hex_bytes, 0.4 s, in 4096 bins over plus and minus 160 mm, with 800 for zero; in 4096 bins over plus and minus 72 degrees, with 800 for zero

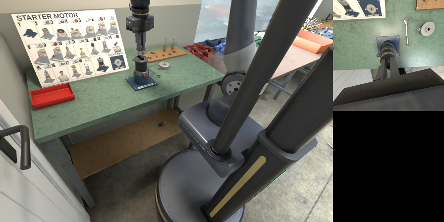R -86 315 737, 0 100 -1, 68 0 73, 11. Base. Camera 1353, 6 69 72, 100 -9 0

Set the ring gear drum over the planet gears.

8097F988C7FF80D800EE6800800800
